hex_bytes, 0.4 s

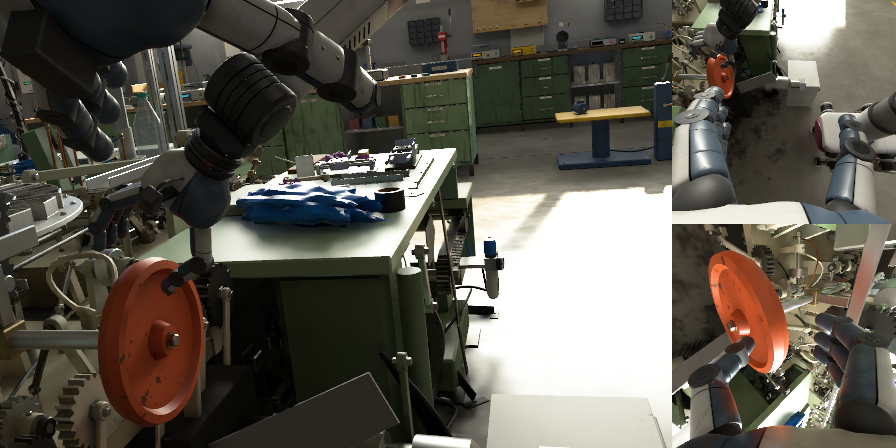R -248 198 749, -67 71 21, -69 -71 16, 70, tips 0 -44 145, 23 43 146, 0 43 146, -23 43 146. L -65 13 363, 23 54 81, 96 4 -29, 126, tips 0 76 145, 23 -74 147, 0 -74 147, -23 -74 147. Camera 1132, -3 24 97, 99 12 0

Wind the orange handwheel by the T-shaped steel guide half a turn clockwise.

9587828877FA53254672B800800800800800800800800800800800800801800801800800800000800800800800800800800800800800800800
